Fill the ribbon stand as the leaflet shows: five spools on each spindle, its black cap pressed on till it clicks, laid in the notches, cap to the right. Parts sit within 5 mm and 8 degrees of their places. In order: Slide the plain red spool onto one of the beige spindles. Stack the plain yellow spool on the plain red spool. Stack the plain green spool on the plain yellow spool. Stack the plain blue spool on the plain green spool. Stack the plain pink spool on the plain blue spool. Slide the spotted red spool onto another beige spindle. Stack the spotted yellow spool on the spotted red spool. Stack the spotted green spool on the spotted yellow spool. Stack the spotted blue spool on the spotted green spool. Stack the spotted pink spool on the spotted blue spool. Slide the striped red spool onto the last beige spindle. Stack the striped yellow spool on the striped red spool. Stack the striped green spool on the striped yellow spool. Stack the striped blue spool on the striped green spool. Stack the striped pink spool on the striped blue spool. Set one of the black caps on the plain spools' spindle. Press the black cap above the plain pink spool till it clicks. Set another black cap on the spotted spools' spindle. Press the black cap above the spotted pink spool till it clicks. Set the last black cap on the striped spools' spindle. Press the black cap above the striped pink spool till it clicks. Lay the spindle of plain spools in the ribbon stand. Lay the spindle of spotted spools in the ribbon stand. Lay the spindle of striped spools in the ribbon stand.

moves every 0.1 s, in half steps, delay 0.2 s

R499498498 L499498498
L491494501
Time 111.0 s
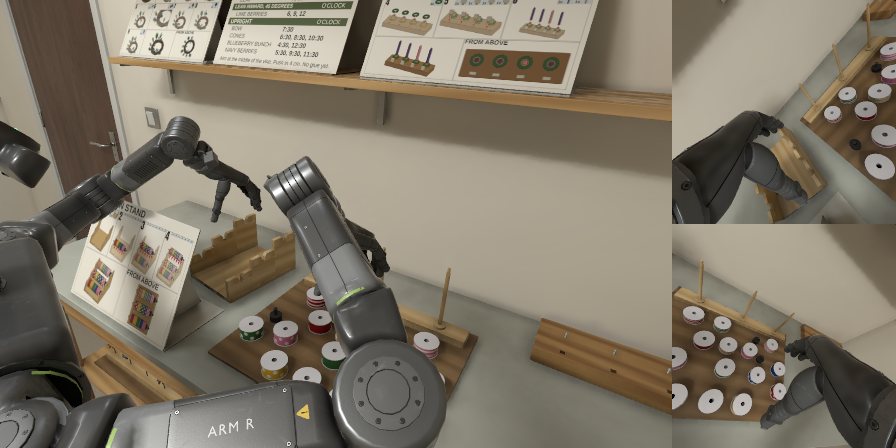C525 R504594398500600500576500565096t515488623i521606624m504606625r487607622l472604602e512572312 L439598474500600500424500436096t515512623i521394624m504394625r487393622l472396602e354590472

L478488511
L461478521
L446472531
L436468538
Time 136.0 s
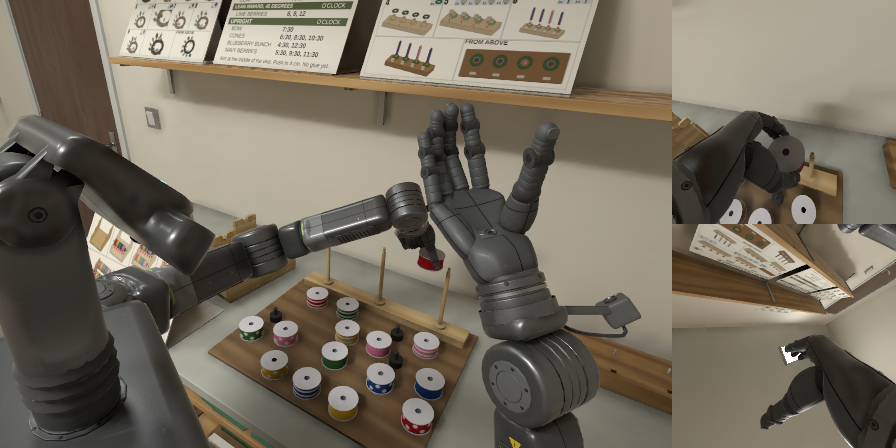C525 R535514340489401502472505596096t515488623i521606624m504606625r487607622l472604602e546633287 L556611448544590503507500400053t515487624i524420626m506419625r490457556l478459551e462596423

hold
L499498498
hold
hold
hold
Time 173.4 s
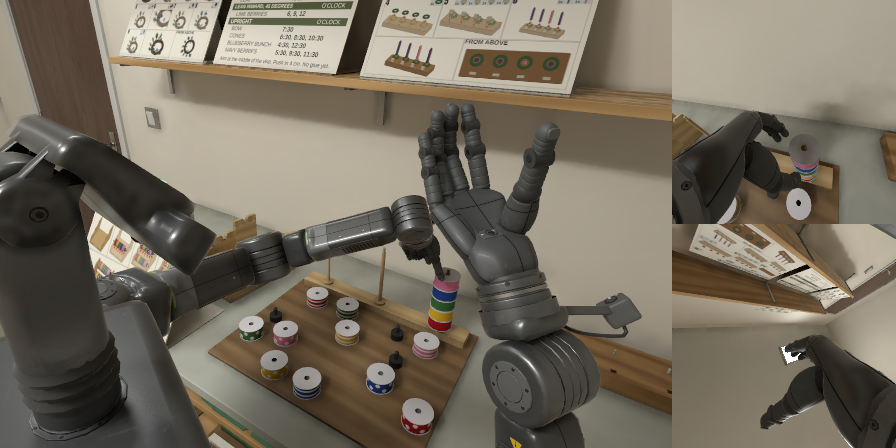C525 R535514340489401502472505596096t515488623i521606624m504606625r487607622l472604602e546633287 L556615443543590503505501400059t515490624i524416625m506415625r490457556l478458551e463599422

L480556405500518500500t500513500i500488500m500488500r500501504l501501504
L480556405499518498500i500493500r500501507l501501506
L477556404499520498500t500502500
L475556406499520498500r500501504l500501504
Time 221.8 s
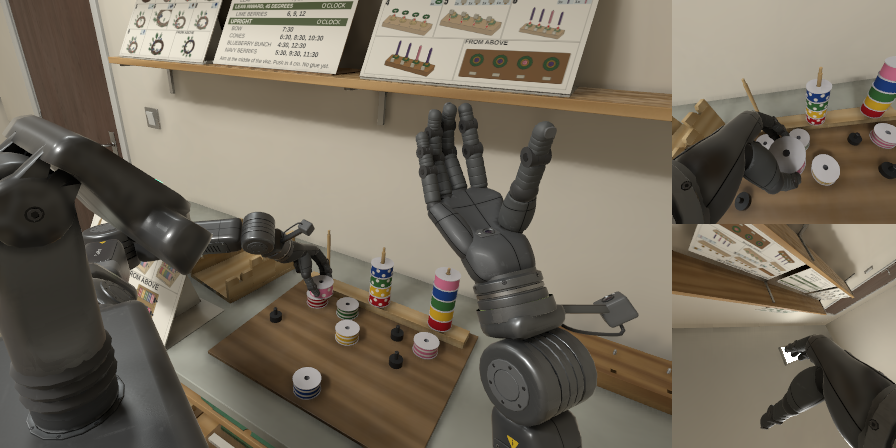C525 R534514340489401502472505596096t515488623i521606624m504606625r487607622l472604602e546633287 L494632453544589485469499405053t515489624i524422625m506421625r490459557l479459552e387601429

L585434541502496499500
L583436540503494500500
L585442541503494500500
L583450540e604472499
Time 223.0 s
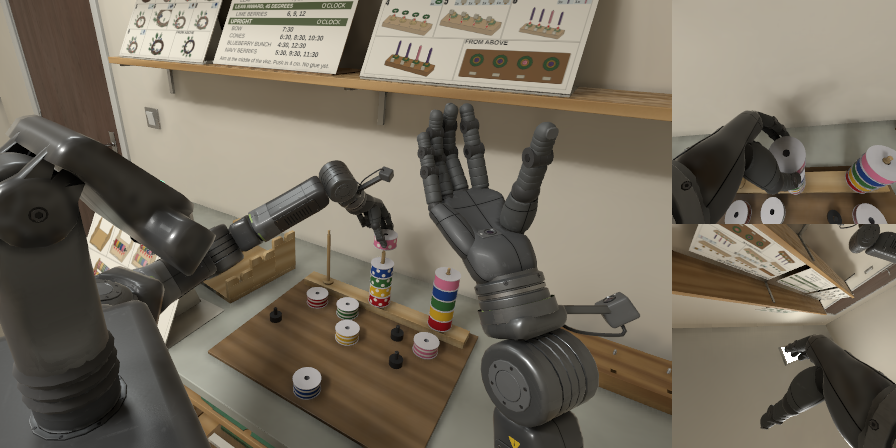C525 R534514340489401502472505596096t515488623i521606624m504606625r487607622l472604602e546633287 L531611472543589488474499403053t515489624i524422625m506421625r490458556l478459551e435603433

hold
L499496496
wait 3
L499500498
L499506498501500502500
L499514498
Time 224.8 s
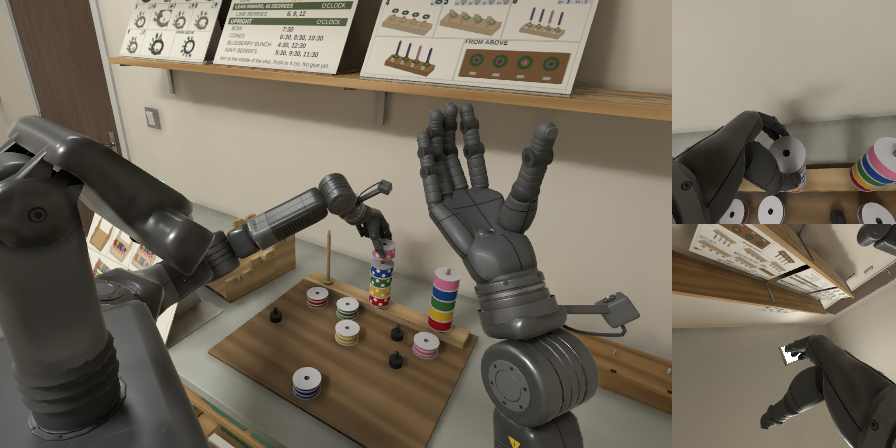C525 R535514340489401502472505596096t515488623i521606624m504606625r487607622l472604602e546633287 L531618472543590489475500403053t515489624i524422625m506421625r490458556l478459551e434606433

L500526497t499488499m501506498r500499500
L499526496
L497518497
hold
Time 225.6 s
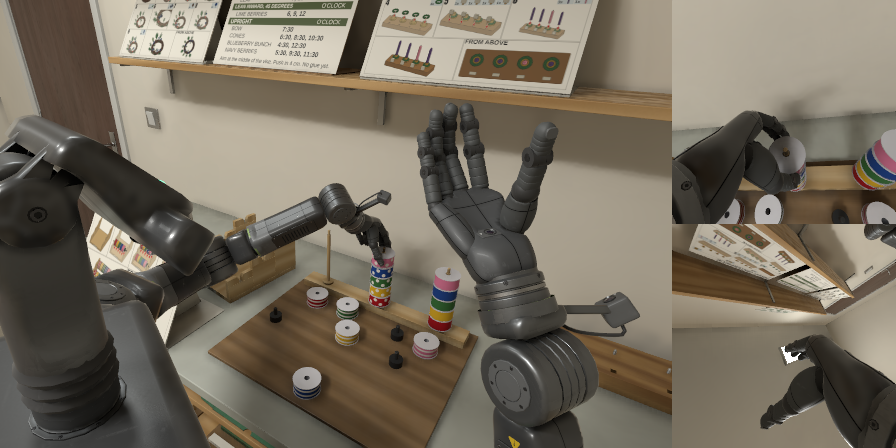C525 R535514340489401502472505596096t515488623i521606624m504606625r487607622l472604602e546633287 L531624472543590489475500403053t514489624i524422625m507421625r490457556l478459551e432609432

Lt500496500i500502500m500502500
L496496498t500501500i500499500m500499500
L484480500t500501500i500498500m500498500
L470464505t500502500i500498500m500498500
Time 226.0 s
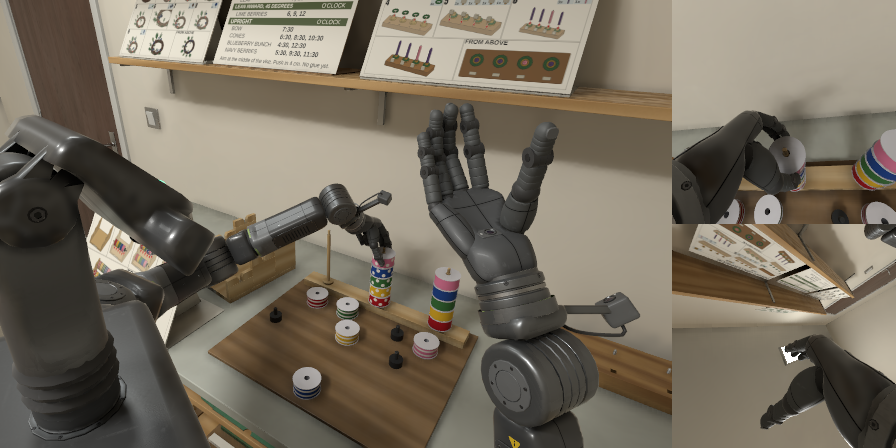C525 R535514340489401502472505596096t515488623i521606624m504606625r487607622l472604602e546633287 L531624472543590489475500403054t514490624i524422625m507421625r490457556l478459551e433609432

L446452507t500502500i500497500m500498500
L428460508500496500500t500505500i500493500m500494500r500501501l500501501
L429498500500484500500t501509500i499488500m500489500r500502504l501502503
L441542492500470500500t501513500i499487500m500484500l500502505e443514498
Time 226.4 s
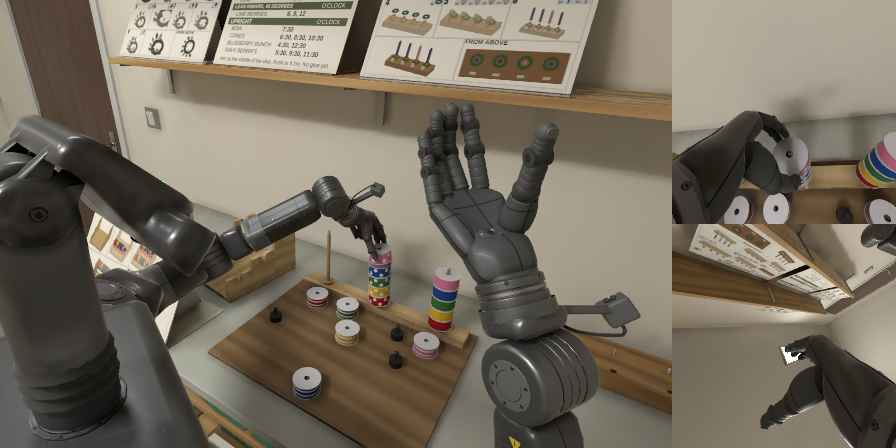C525 R535514340489401502472505596096t515488623i521606624m504606625r487607622l472604602e546633287 L526619473543590489475500403058t514492624i524419625m507419625r490457556l478459551e428607433

L450568487500464500500t501511500i500488500m500486500r500501507
L453570490500462497500i500492500l500500502
L451570492500462497500r500500504l501500502
L446566496500462500500r500500502
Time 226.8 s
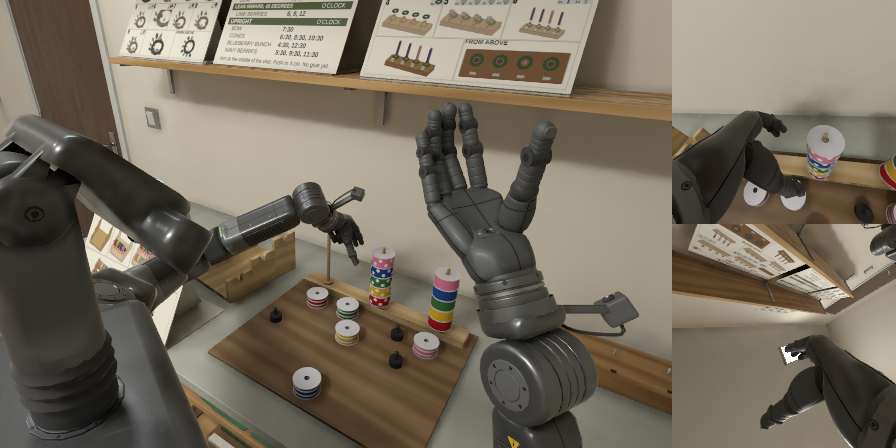C525 R534514340489401502472505596096t515488623i521606624m504606625r487607622l472604602e546633287 L513624473545589497492500400087t515505625i524404625m507403625r490459561l478461555e416609433

L443564498500462500500r500500502l500500502
L442560502500462500500l500500502
L438556508499462498500
L439548512500464500500l500500502e471504493
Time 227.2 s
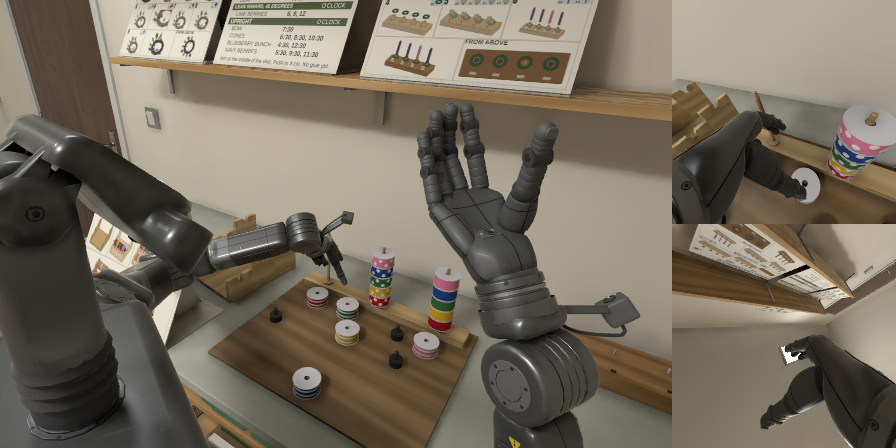C525 R535514340489401502472505596096t515488623i521606624m504606625r487607622l472604602e546633287 L502638473545589509519500402093t515507624i524400625m507399625r490460565l479461557e409614431

L451534513500472500500
L468518509500482500500
L483506504500490500500
L493500501
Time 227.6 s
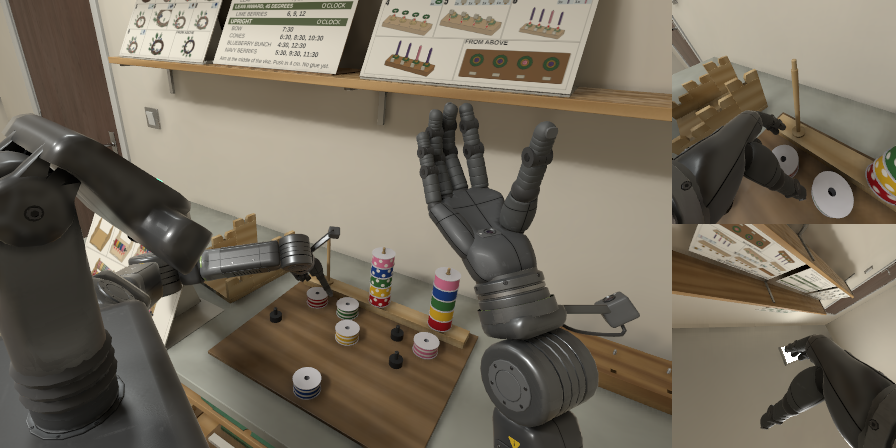C525 R534514340489401502472505596096t515488623i521606624m504606625r487607622l472604602e546633287 L490649476543588520542500409093t515507624i524400625m507399625r490459566l478461560e403615430

L497498500
hold
hold
hold
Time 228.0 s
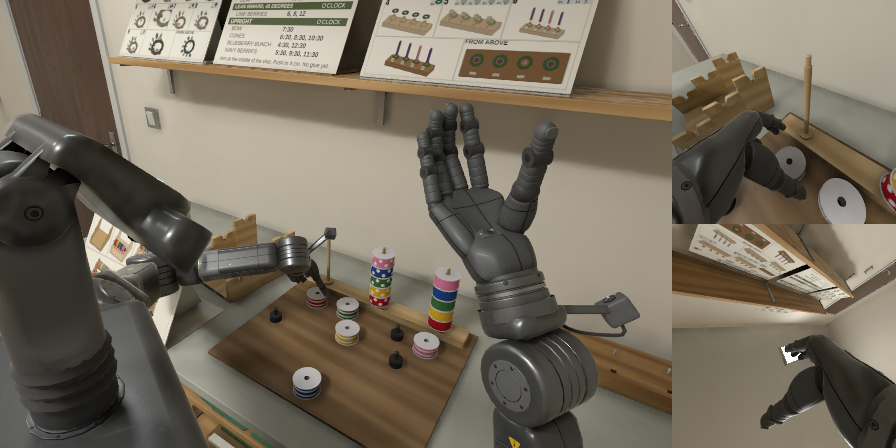C525 R535514340489401502472505596096t515488623i521606624m504606625r487607622l472604602e546633287 L488650477542588521546500411093t515507624i524400625m507399625r490459566l478461560e402616430

L500510497t500495500i500506500m500506500
L500524497t500489500i500511500m500511500
L500542497t500489500i500512500m500512500
L500546500t500490500i500511500m500512500
L499540498t500490500i500511500m500512500
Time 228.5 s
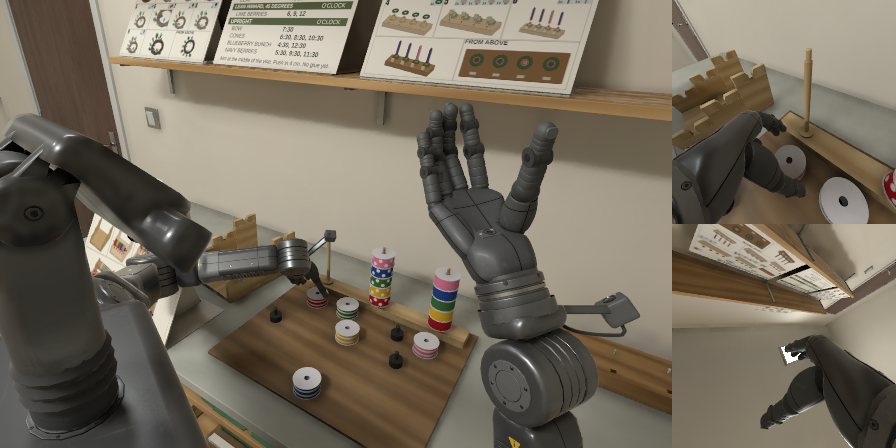C525 R534514340489401502472505596096t515488623i521606624m504606625r487607622l472604602e546633287 L488653477542588521546500411081t515502625i524406626m507405625r490459566l478461560e402616429

L499524498t500490500i500505500m500505500
Lt500492500i500505500m500505500
L500502497t500497500l501500499
L500500497t500485498i499509499m499510498r500500497l501500497
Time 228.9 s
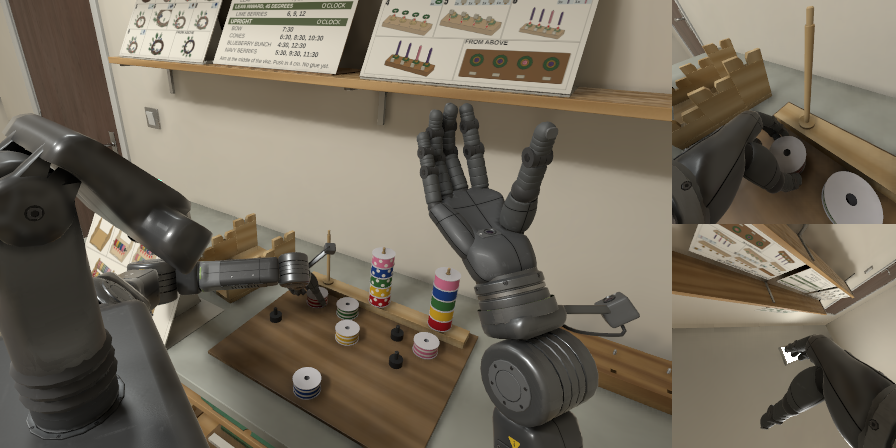C525 R534514340489401502472505596096t515488623i521606624m504606625r487607622l472604602e546633287 L488661477542588521546500411056t515490625i524419625m507419625r490459566l478461560e402619428

Lt501472495i499515498m499515496
Lt501471494r500500497l501500497
L500494497i499516498m500516497r500500497l501500497
L500476497500502500500t500476496i499514498m500514497
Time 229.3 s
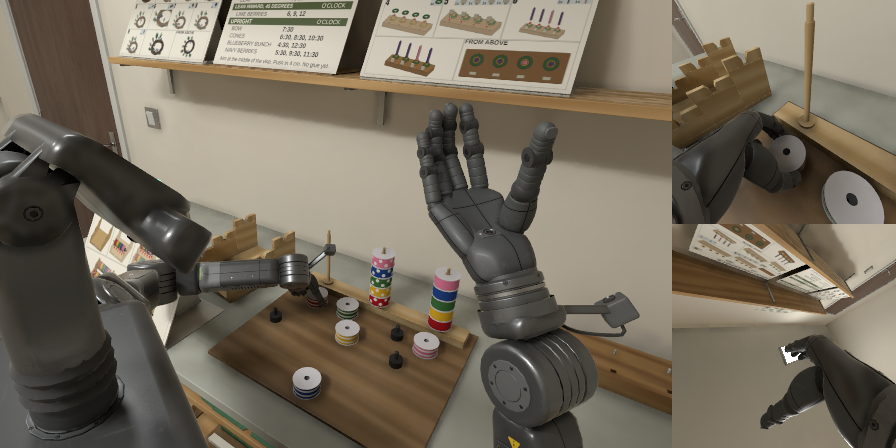C525 R534514340489401502472505596096t515488623i521606624m504606625r487607622l472604602e546633287 L488661477542588521546500411052t516488625i524421625m506420625r490460564l479461557e402619428

L499450498500504500500t500480497i499512498m500512498r500500497l500500498
L498414501500508500500t501483498i499510499m500510498r500500497l500500498
L498392507500510500500t501486498i499508499m500508498l500500498e490456516
L496382514501512502500t501488499i499506499m500507499r499499497l500499498
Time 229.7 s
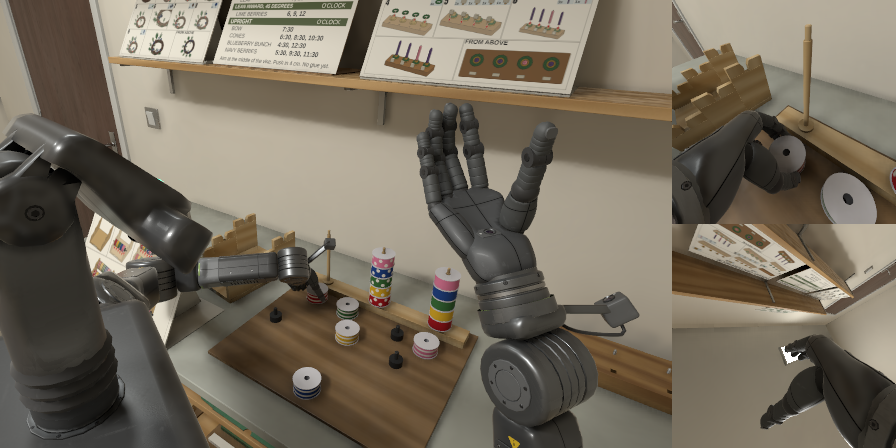C525 R534514340489401502472505596096t515488623i521606624m504606625r487607622l472604602e546633287 L488655477542588520544500410052t515488624i524422625m506421625r491460560l479461554e402618428

L494382521500512503500t501489499i499505499m500506499
L494382524498514501500t501489499l500499499
L492384525500514500500r500499499l500499499
L490392529500512500500t501487499i499506500m500507499
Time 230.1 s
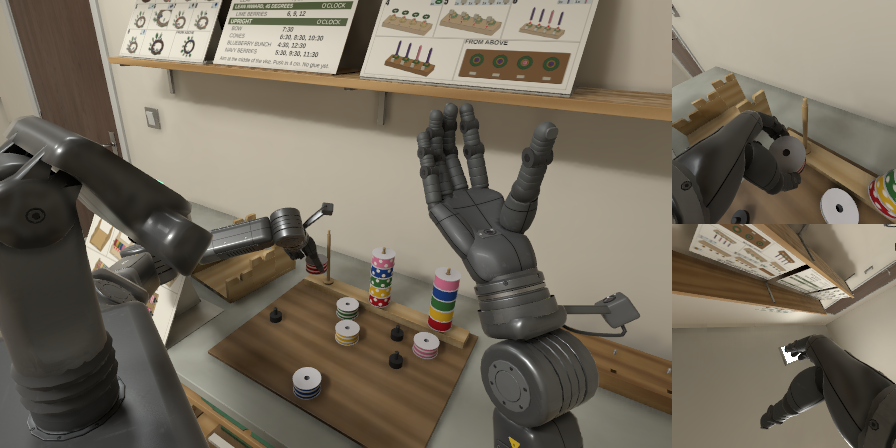C525 R534514340489401502472505596096t515488623i521606624m504606625r487607622l472604602e546633287 L487632480542589517536500407053t515489624i524422625m507421625r490459557l479460552e401610431

L490400535500510500500r500499499l500499499
L490436540500508500500t502486499r500499499
L490476537501506502500i499507499e503484503
L492498525t501487499r500499499
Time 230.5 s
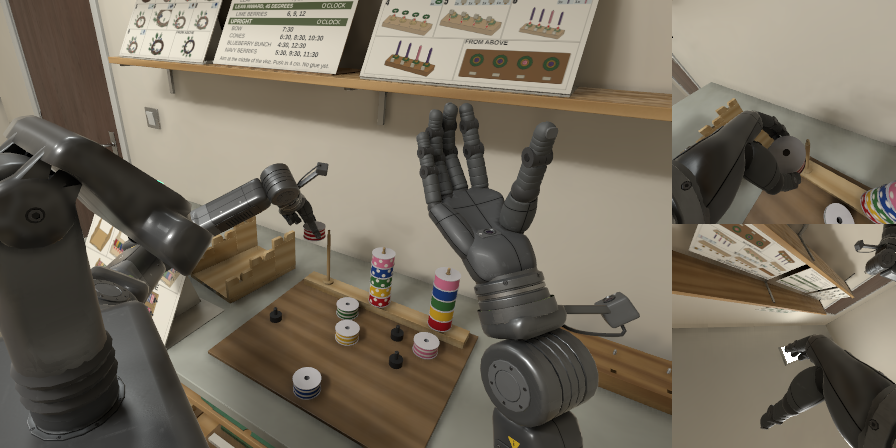C525 R534514340489401502472505596096t515488623i521606624m504606625r487607622l472604602e546633287 L485612487544589513529499404053t515489624i524422626m507421625r490458556l478459551e403603434

L496498508i499506499
hold
Lt500488499
hold
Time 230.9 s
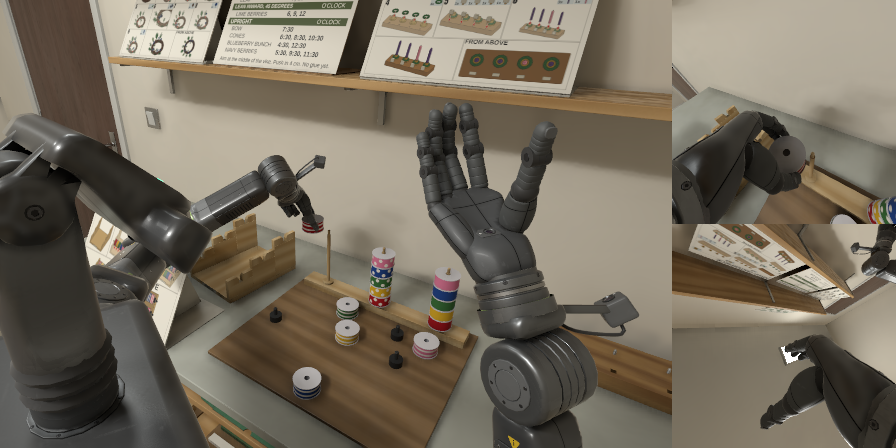C525 R534514340489401502472505596096t515488623i521606624m504606625r487607622l472604602e546633287 L484611492543589512527500404053t516489624i524422625m507421625r490457556l478458551e403601434

hold
Lt501487499
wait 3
L517496501
L534496506498500501500
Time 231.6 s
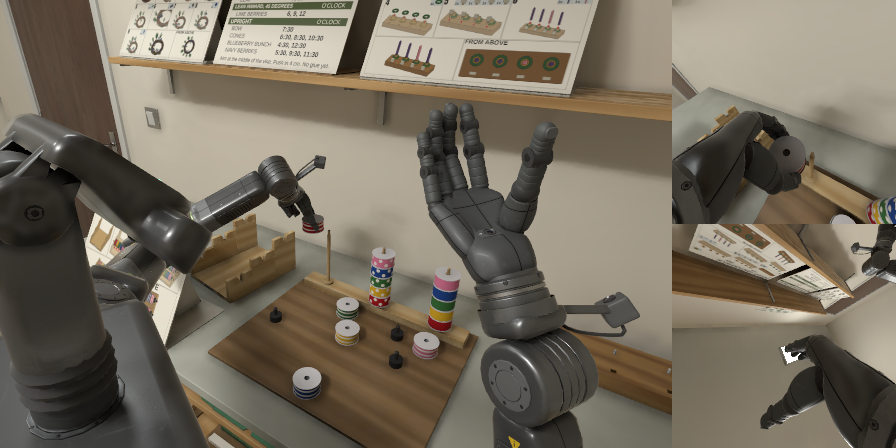C525 R535514340489401502472505596096t515488623i521606624m504606625r487607622l472604602e546633287 L484611492543589512527500404053t516490624i524422625m507421625r490457556l478458551e403601434

L549498508
L549498508
L536500506501500502500
L520500502
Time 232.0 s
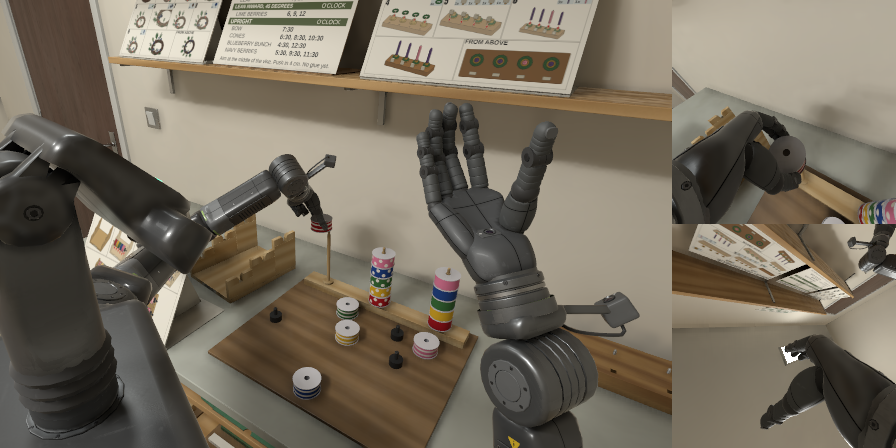C525 R535514340490401502472505596096t515488623i521606624m504606625r487607622l472604602e546633287 L491611494543590511527499404053t516490624i524422625m507421625r490457556l478458551e410602435

L507504499500500500500
L500508497
L499514496
L500518497
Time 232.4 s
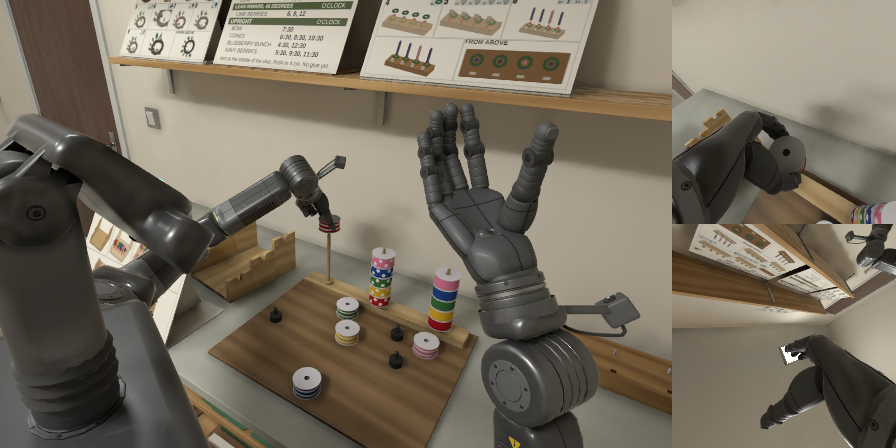C525 R534514340489401502472505596096t515488623i521606624m504606625r487607622l472604602e546633287 L495612495542590511527499404053t516490624i524422625m507421625r490457556l478458551e416603435

L500520497
L499520498
L497512497
hold
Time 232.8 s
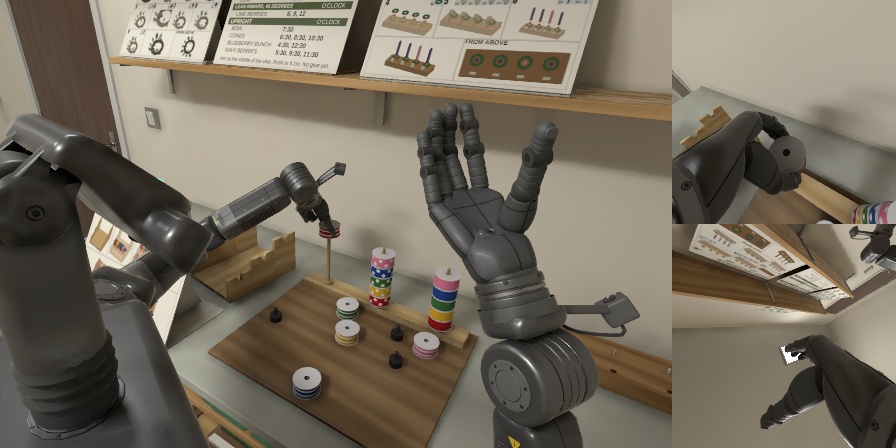C525 R535514340489401502472505596096t515488623i521606624m504606625r487607622l472604602e546633287 L495617494542590511527499404053t516490624i524422625m507421625r490457556l478458551e415604435

hold
Lt500487499
hold
L500506497
L500524497
L500550497
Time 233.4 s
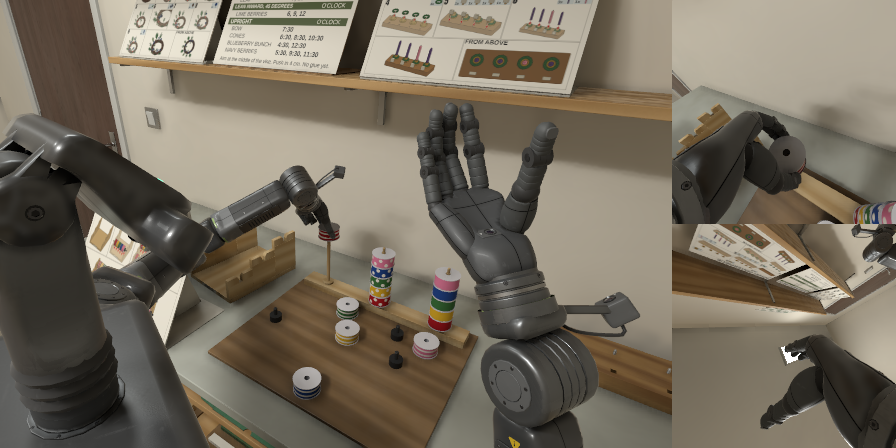C525 R535514340489401502472505596096t515488623i521606624m504606625r487607622l472604602e546633287 L495618494542590511527499404053t515490624i524422625m507421625r490457556l478458551e414605434

L499572498
L500586497e481524493
L499590496
L499588496
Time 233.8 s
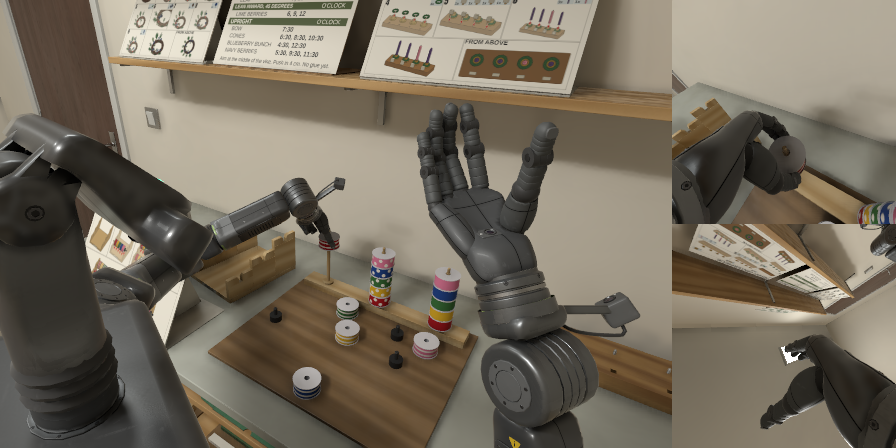C525 R535514340489401502472505596096t515488623i521606624m504606625r487607622l472604602e546633287 L495627495542590511527499404053t515489624i524422625m507421625r490457556l478458551e413609433

L499586496
L500572497
L500550497
L499526498
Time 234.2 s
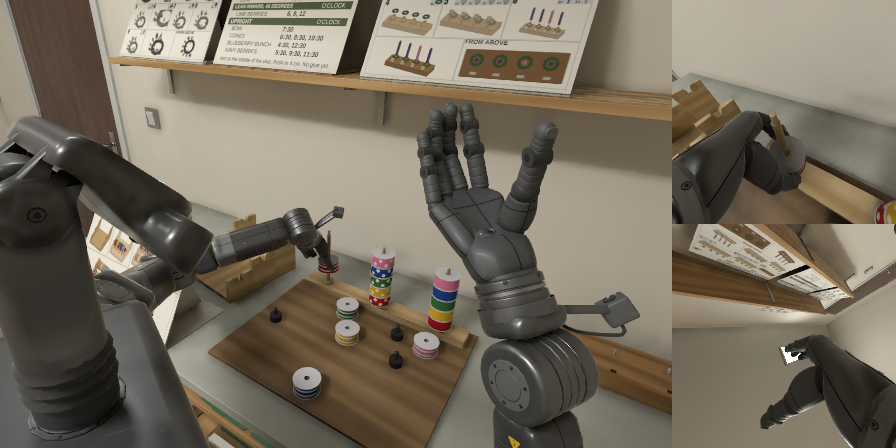C525 R535514340489401502472505596096t515488623i521606624m504606625r487607622l472604602e546633287 L495646494542590511527499404053t515489624i524422625m507421625r490457556l478458551e410614431

hold
L500498497
hold
L500496497
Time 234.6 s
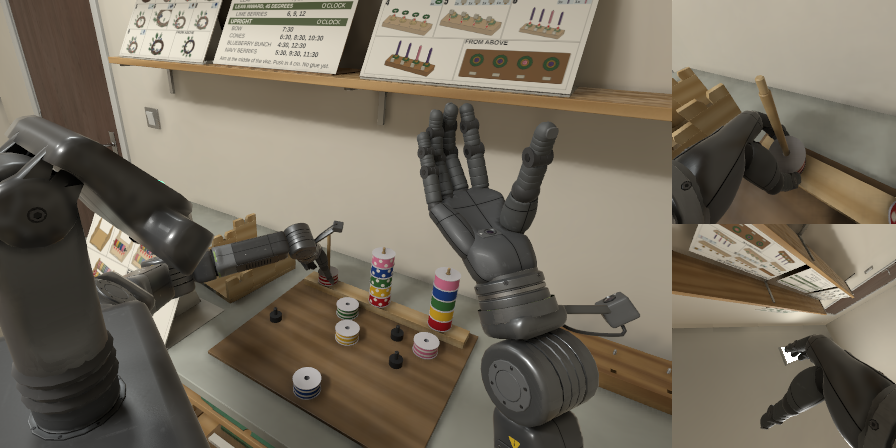C525 R535514340489401502472505596096t515488623i521606624m504606625r487607622l472604602e546633287 L495654494542590511527499404053t515489624i524422625m507421625r490457556l478458551e410617430

Lt500491500i500505500m500505499
L500498497t500497500i500502500m500502500
L497496497t500501500i500499500m500499500
L486480493t500501500i500498500m500498500
L471460488t500501500i500498500m500498500
